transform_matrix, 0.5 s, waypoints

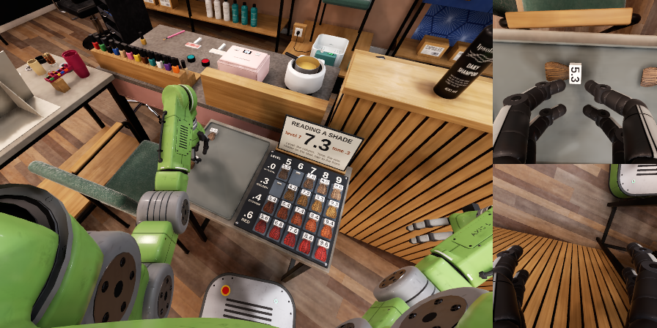R 357 -504 75, 0 0 -100, 0 100 0, 126, tips 18 -74 147, 18 74 147, -18 74 147, -18 -74 147. L 536 279 55, -1 -1 -100, 97 -24 0, 23, tips 19 20 147, 18 -20 147, -18 -19 146, -18 19 146. Base. Head 10 56. Camera 103 12 700, 54 10 -83, 18 -98 0
right matrix: -1.000 0.001 0.000 0.357 0.001 1.000 0.002 -0.504 0.000 0.002 -1.000 0.075; gripper: 0.126; thumb: 0.018 -0.074 0.147; index: 0.018 0.074 0.147; middle: -0.018 0.074 0.147; ring: -0.018 -0.074 0.147
left matrix: 0.237 0.972 -0.006 0.536 0.971 -0.237 -0.006 0.279 -0.007 -0.004 -1.000 0.055; gripper: 0.023; thumb: 0.019 0.020 0.147; index: 0.018 -0.020 0.147; middle: -0.018 -0.019 0.146; ring: -0.018 0.019 0.146
base: 0.000 0.000 0.000
head: 0.181 0.982

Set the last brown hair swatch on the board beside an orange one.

right matrix: -1.000 0.001 0.000 0.357 0.001 1.000 0.001 -0.504 0.000 0.001 -1.000 0.075
left matrix: 0.250 0.968 0.003 0.540 0.968 -0.250 0.003 0.300 0.003 0.002 -1.000 0.043
